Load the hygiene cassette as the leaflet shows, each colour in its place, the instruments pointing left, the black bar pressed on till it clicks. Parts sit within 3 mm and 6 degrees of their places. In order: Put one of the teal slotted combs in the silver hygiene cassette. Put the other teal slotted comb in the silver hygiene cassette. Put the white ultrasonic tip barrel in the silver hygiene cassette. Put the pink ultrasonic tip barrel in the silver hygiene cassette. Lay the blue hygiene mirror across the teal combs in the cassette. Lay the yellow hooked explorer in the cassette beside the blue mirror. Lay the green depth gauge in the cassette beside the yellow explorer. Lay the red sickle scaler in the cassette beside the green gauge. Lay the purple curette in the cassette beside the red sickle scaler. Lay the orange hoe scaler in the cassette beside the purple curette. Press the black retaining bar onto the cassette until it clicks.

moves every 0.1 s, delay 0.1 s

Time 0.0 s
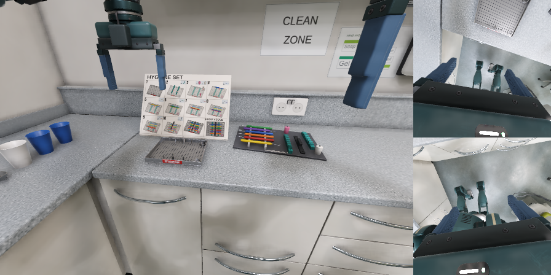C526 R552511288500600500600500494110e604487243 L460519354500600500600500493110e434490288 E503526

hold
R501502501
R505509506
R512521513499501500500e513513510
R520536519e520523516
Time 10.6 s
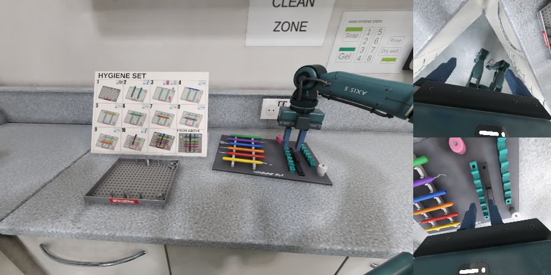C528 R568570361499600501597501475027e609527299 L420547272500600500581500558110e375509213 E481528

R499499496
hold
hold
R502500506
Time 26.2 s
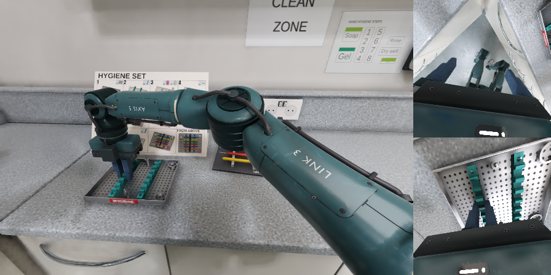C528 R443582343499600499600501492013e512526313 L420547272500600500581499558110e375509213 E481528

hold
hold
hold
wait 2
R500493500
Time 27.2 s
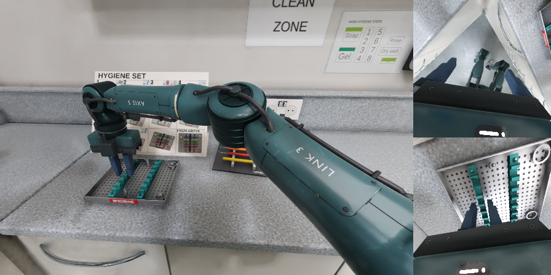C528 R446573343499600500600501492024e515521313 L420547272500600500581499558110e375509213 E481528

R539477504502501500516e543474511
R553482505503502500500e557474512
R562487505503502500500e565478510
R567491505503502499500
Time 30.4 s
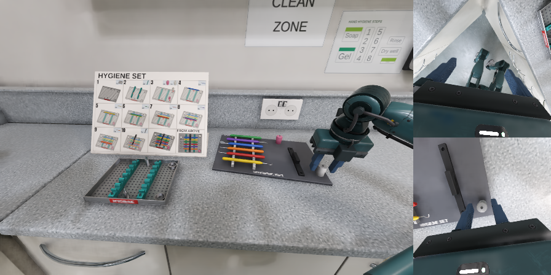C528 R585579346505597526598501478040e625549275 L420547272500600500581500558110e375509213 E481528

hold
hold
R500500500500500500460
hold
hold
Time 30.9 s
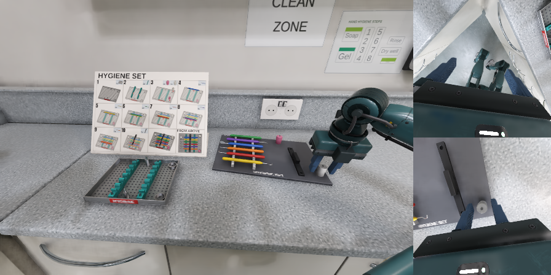C528 R585579346505597526598501478027e625549275 L420547272500600500581500558110e375509213 E481528

hold
hold
hold
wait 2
R500492500
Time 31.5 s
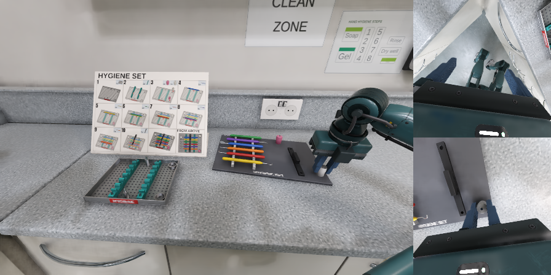C528 R585579346505597526598501478021e625549275 L420547272500600500581500558110e375509213 E481528

R499484500
R494476501
R487472502
R470475503500499500500
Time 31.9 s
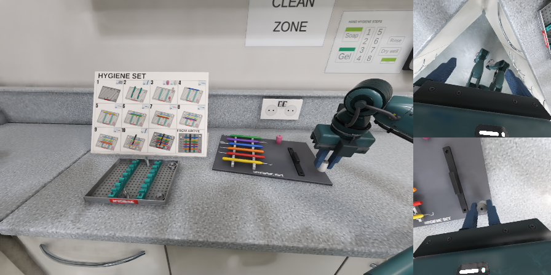C528 R582570346505597526598501478021e624544278 L420547272500600500581500558110e375509213 E481528

R453481505500498500500e485464525
R442487506500498500500
R438489506500498500500
R435493506500497500500
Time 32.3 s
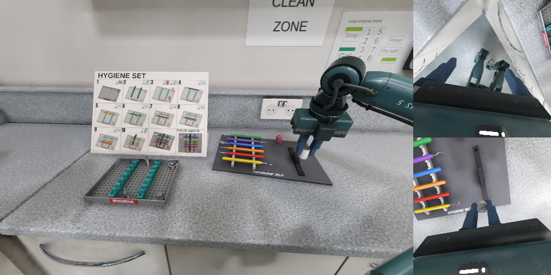C528 R560563348505597526598500481021e615528291 L420547272500600500581500558110e375509213 E481528

R434494506500497501500
R434497506500497501500e456468530
R435499506500497501500e452472528
R434500507500497501500e448477526
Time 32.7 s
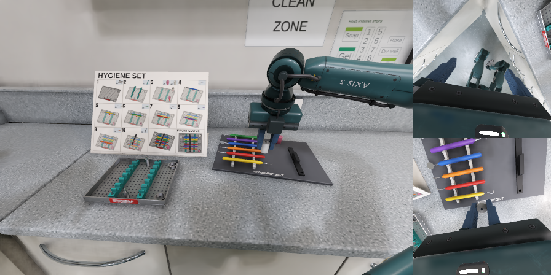C528 R535561351504597525599500484021e597514304 L420547272500600500581500558110e375509213 E481528

R433502507500497501500
R434504507
R435507506500498501500
R435509506500497501500e441497515
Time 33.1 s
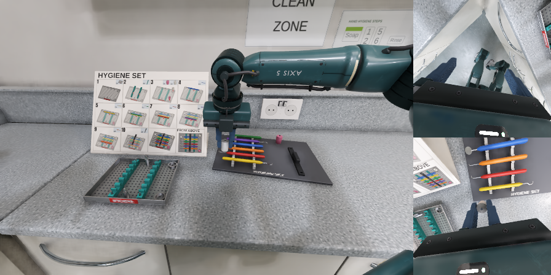C528 R504562354503597525599500488021e572508315 L420547272500600500581500558110e375509213 E481528

R436512507501497501500
R442516506501497501500
R451519505
R466517504
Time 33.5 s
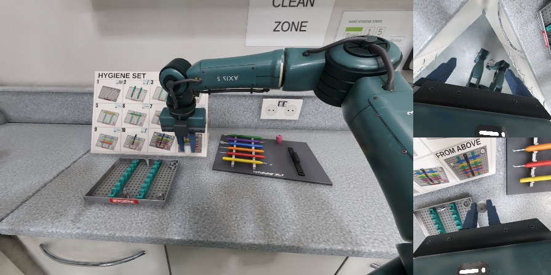C528 R482568356502597524600500491021e549511319 L420547272500600500581500558110e375509213 E481528

R480512503501499500500
R491506502
hold
hold
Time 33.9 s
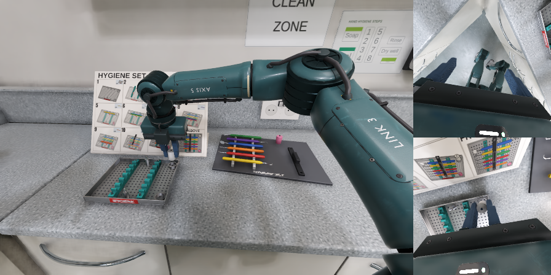C528 R474572358502597525600500492021e544513320 L420547272500600500581500558110e375509213 E481528

hold
R500505500
R500510500
R500513500
R500512500500500501500
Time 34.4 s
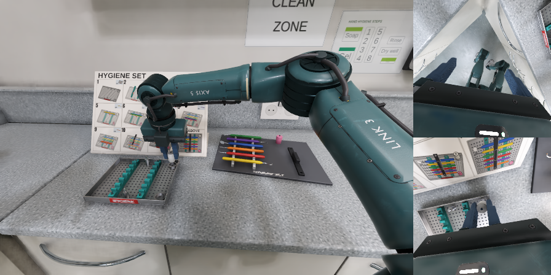C528 R474575358502597525600500492021e544515320 L420547272500600500581500558110e375509213 E481528

R500511499
R501509500
hold
R500503499
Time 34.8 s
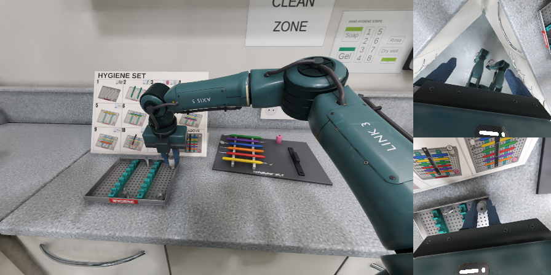C528 R474578358501597526600501492021e544516321 L420547272500600500581499558110e375509213 E481528

hold
hold
R500503499499500500511
hold
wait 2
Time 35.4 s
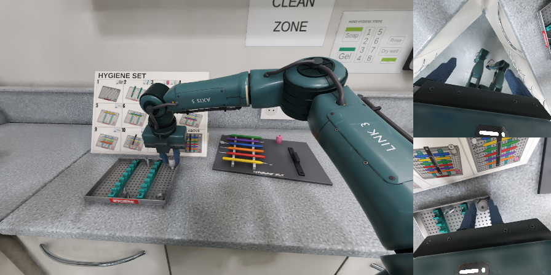C528 R474578357500597525600502492030e544516321 L420547272500600500581499558110e375509213 E481528

R503503501500500499500
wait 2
R503497499
R504490498
R506480498500501500500
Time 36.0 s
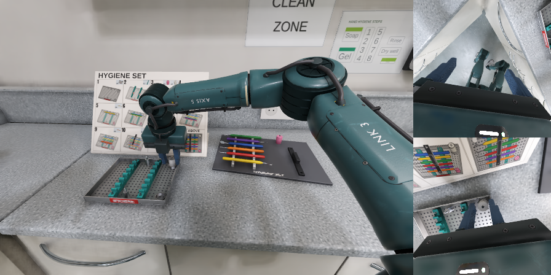C528 R474578357501597525600501492032e545515320 L420547272500600500581499558110e375509213 E481528

R510475499499503500500e508486494
R524475505498510500500
R539478513498516500508
R551483518497523501500
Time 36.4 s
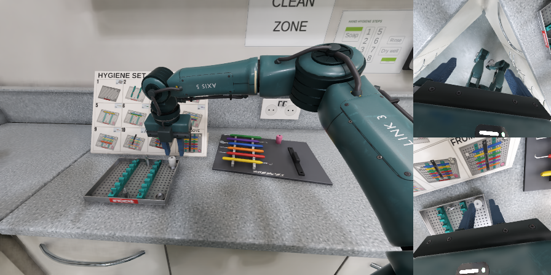C528 R484566359504597523598501479032e551510319 L420547272500600500581499558110e375509213 E481528

R559487521496528501500
R562491522495531501500
R562494521496531502500e532500496
R562496521496531503500e532501495
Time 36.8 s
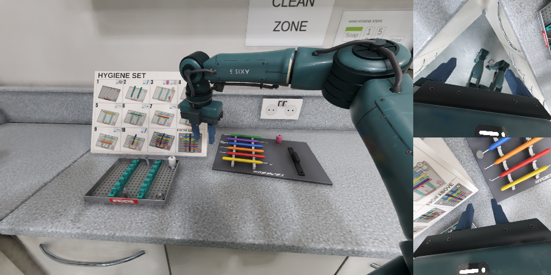C528 R510562367509599514580501440040e566510317 L420547272500600500581499558110e375509213 E481528

R562497522497530503500
R562499522497529503500
R561501522498529503500
R560503522498530503500
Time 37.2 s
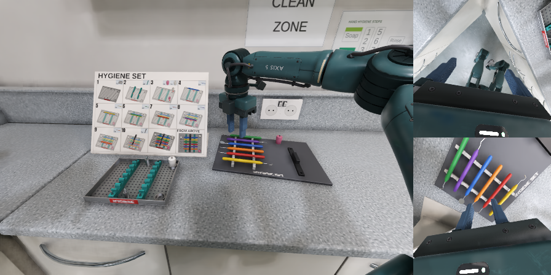C528 R533562375508600506551501414040e578514315 L420547272500600500581499558110e375509213 E481528

R560505522498531503500
R560508522499531504500e513510498
R559510522500530504500e510510499
R554509521501526503500
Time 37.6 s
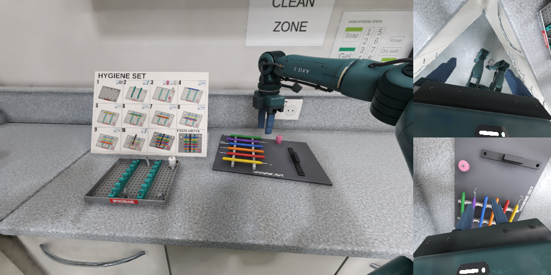C528 R562565385502600500502500400040e584518315 L420547272500600500581499558110e375509213 E481528

R548510518501522503500
R534509513501514502500
R521506508501508501500
R508502504
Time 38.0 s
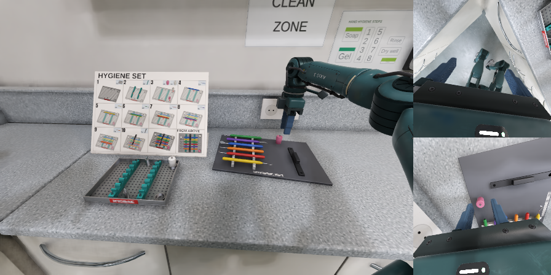C528 R577569391498600501479500402040e584523317 L420547272500600500581500558110e375509213 E481528

hold
R500500501500500499500
hold
hold
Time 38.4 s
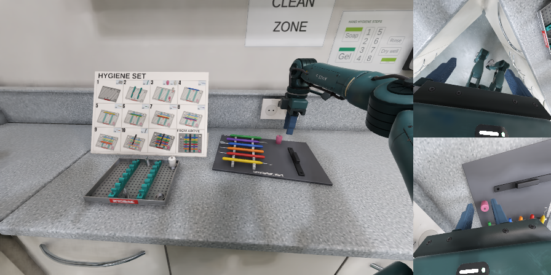C528 R578569392499600501478501402040e583523317 L420547272500600500581499558110e375509213 E481528

R493503501
R486507502
R484515502499500501500
R487520502
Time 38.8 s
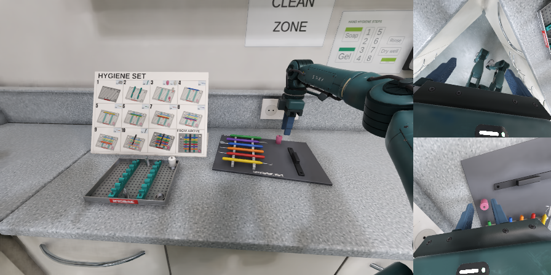C528 R574571392499600501478500402040e582524318 L420547272500600500581499558110e375509213 E481528

R493519501
R497515500
R500508500
hold
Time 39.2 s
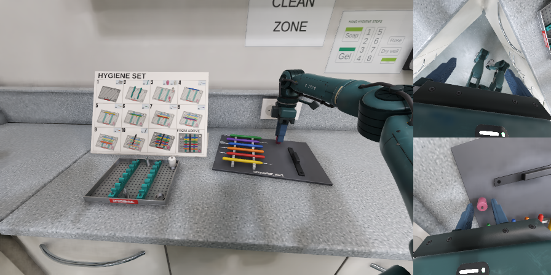C528 R572578393498600500478499403040e582527318 L420547272500600500581500558110e375509213 E481528

hold
hold
R500500500500499500460
hold
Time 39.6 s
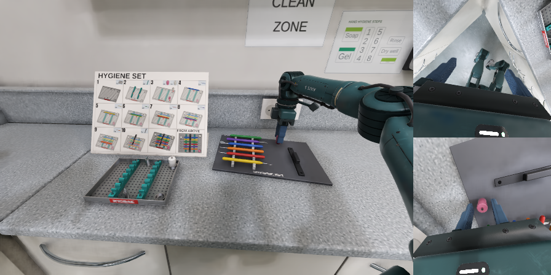C528 R572578393498600500479500402029e582527318 L420547272500600500581500558110e375509213 E481528

R500500500500500500500
hold
hold
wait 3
R500493500
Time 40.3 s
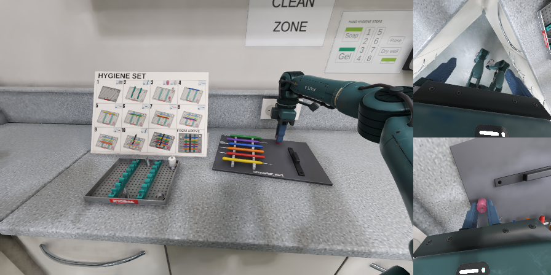C528 R572578393498600500478500402021e582527318 L420547272500600500581499558110e375509213 E481528

R499485500
R495476497
R490472493
R477476484500499500500
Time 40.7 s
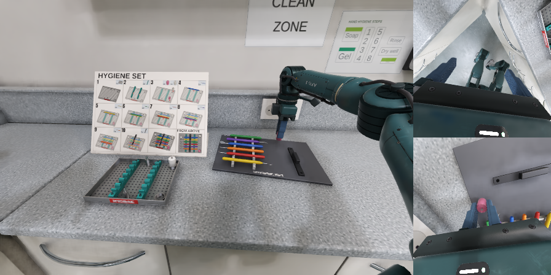C528 R570571392498600500478500402021e582523318 L420547272500600500581500558110e375509213 E481528

R464483475500499500500e512481487
R454488468500498500500
R450491465
R448493464499498500500
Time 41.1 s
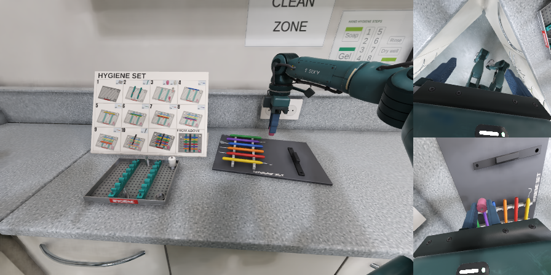C528 R554564381499600501481500402021e586516313 L420547272500600500581500558110e375509213 E481528

R447494463499498501500
R447495463499498501500e492488498
R447497463500498500500e487486499
R447498463500497500500e482487501
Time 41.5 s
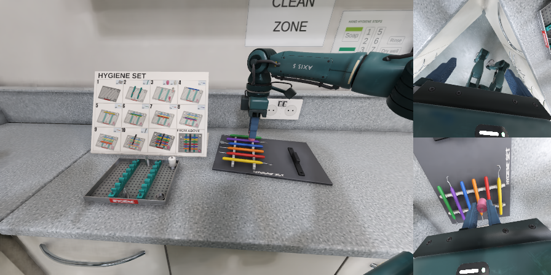C528 R532561366499600500483500401021e583511311 L420547272500600500581500558110e375509213 E481528

R447500463e479488502
R447501464499498501500e475489503
R447503464499498501500e472490504
R447505463500498500500e468491504
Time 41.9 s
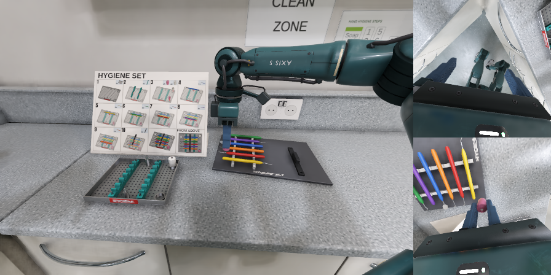C528 R507562348499600500487500401021e573506313 L420547272500600500581500558110e375509213 E481528

R448506463500498500500e465491503
R448508463500497501500e462493502
R450511465500497501500e460495501
R454515468
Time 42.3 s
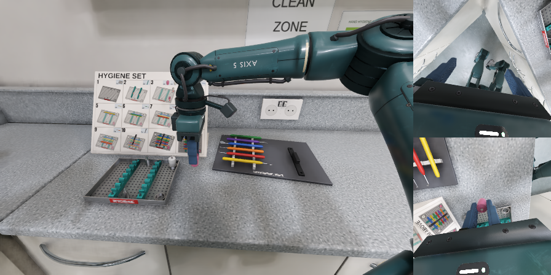C528 R487564335499600500490500400021e557503314 L420547272500600500581500558110e375509213 E481528

R461517473499499500500
R473514482
R484510489500499501500
R493505495
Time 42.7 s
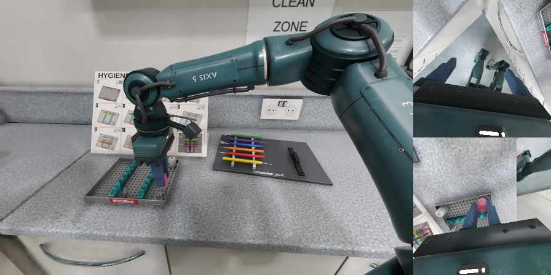C528 R473571325500600499492499400021e545504314 L420547272500600500581500558110e375509213 E481528

hold
hold
hold
R501506500
R501511500
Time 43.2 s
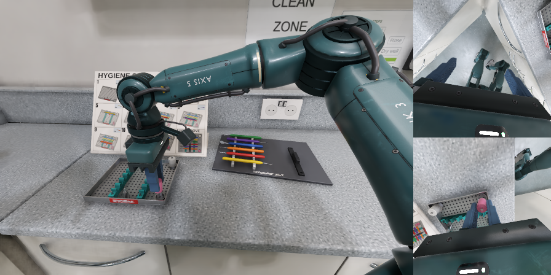C528 R472572324499600500492500400021e545504315 L420547272500600500581500558110e375509213 E481528

R500514500
R500514500
R500512500
R500509500
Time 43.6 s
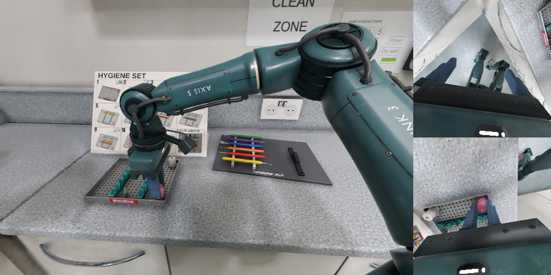C528 R472577324499600500492500400021e544506316 L420547272500600500581499558110e375509213 E481528

hold
R501503500
hold
hold
R501503500500500500511
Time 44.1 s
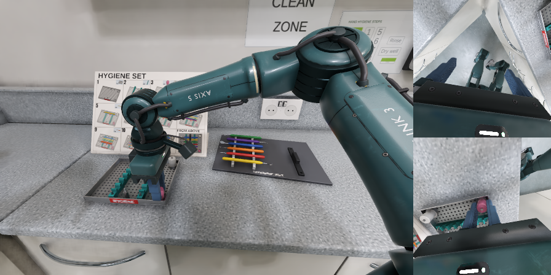C528 R472579324499600500492500400021e544507316 L420547272500600500581499558110e375509213 E481528

hold
R500502500
hold
hold
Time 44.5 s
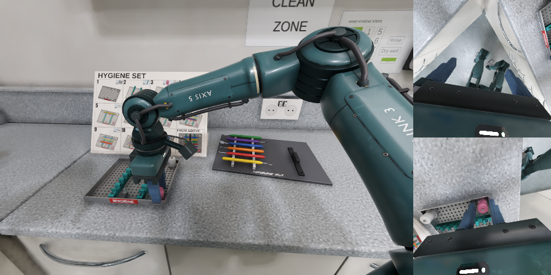C528 R472579325499600500492500400031e545507316 L420547272500600500581499558110e375509213 E481528

hold
R500495499
R501488499
R506479499e507489494
R513474498
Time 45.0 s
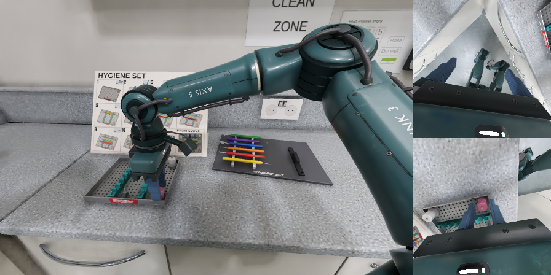C528 R474573324499600500492500400032e546504315 L420547272500600500581499558110e375509213 E481528

R528475496
R543479493499500500492
R556481491
R562483490500501499500e561495485
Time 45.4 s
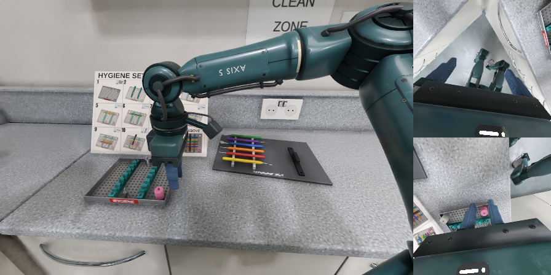C528 R490565321498600500492500400024e564500311 L420547272500600500581499558110e375509213 E481528

R565486491500503499500e563500480
R565488493499507499500
R567491498499516499500
R568495503500525499500
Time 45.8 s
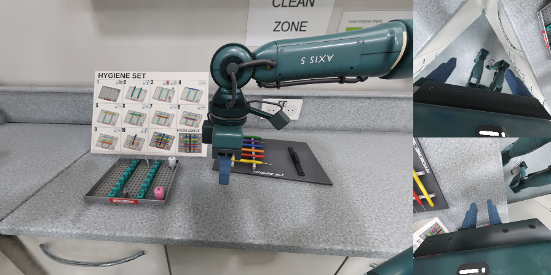C528 R517560318499600500480500402024e591504302 L420547272501600500581499558110e375509213 E481528

R567500508500533499500
R565503513499540499500
R561505516499544498500
R555506518500545498500e530542485
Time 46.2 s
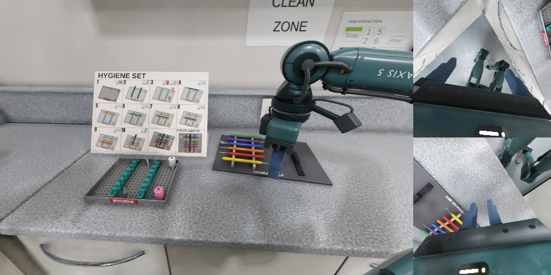C528 R547561323499600500426499432024e612518291 L420547272501600500581499558110e375509213 E481528

R548507521500546498500e521536489
R541508524500546498500e513523491
R532506527500547498500e506510495
R524506529500547499500e500503501
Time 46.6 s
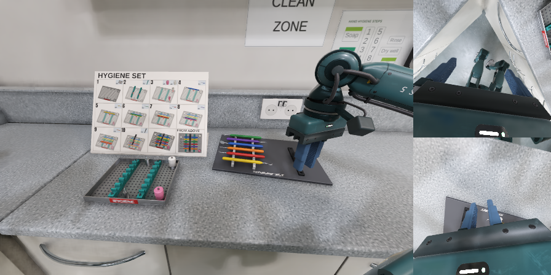C528 R561563332499600500401499484024e618529287 L420547272500600500581499558110e375509213 E481528

R514506532500546499500e495494506
R505505534500545499500
R494504538500545499500
R486504541501545499500
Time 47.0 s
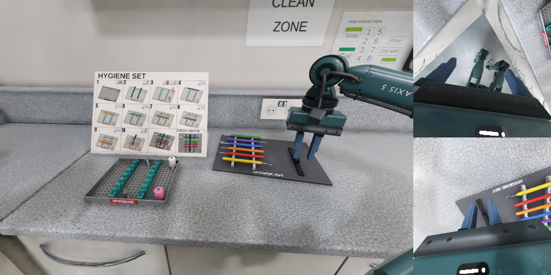C528 R564565346499600499413500550024e614525292 L420547272500600500581500558110e375509213 E481528

R477503543501545499500
R471503545501545500500
R468503546501546500500
R468504546501545500500
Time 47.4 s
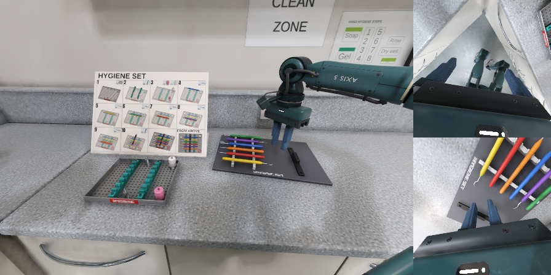C528 R552567367499600499471501596024e598517305 L420547272500600500581500558110e375509213 E481528

R470505543502542500500
R473506538502537500500e459506526
R480506527501527500500e470510519
R488505517501517500500
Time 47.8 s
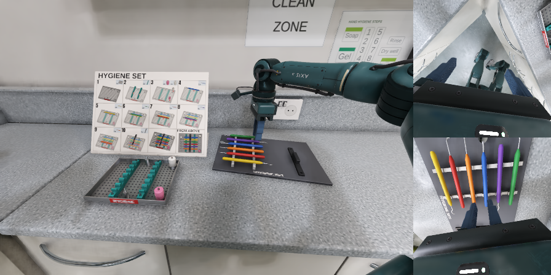C528 R543569381499600499518501598024e581518316 L420547272500600500581500558110e375509213 E481528

R495502508501508501500
hold
hold
hold
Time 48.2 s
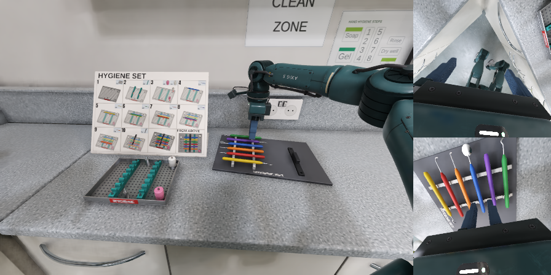C528 R542570382498600500523500597024e579518317 L420547272500600500581500558110e375509213 E481528

R498504499
R496509499
R496516498500499499500
R496519498
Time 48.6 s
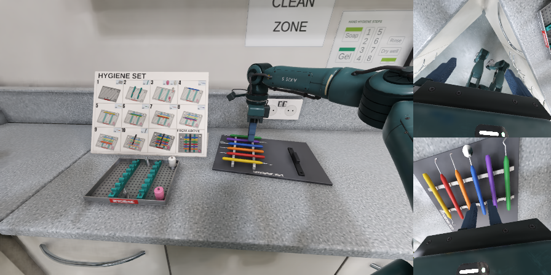C528 R540574382499600500522500598024e579520317 L420547272500600500581499558110e375509213 E481528

R497517499
R499511500
R500505500
hold
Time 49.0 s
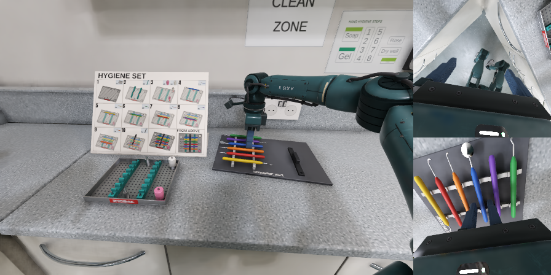C528 R540578382499600500522500598024e580521318 L420547272500600500581500558110e375509213 E481528

hold
R500500500500500500476
hold
hold
hold
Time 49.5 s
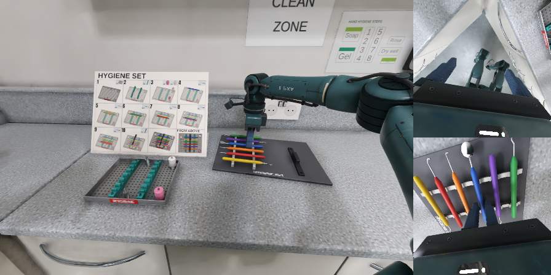C528 R540578382499600500522500598009e580521318 L420547272500600500581499558110e375509213 E481528

hold
hold
R500493500
R499485498
R497477490500499500500
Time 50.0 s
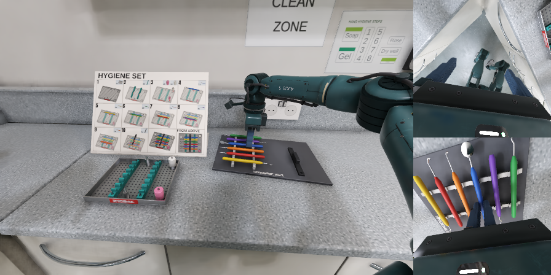C528 R540575382499600500522500598009e580520318 L420547272500600500581500558110e375509213 E481528

R495475480500497500500
R490479471500495500500
R483487466499494500500
R471494470499496500500
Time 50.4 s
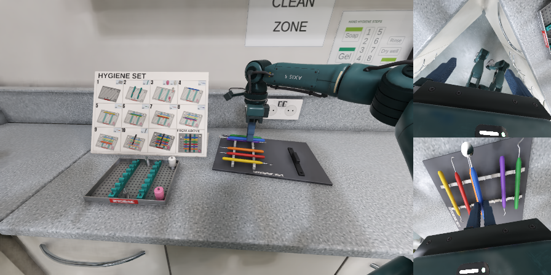C528 R535567371499600501515499599009e584516313 L420547272500600500581500558110e375509213 E481528

R459498476e484490502
R447501482e470490507
R440502486500499500500e461492510
R437502489e455495511
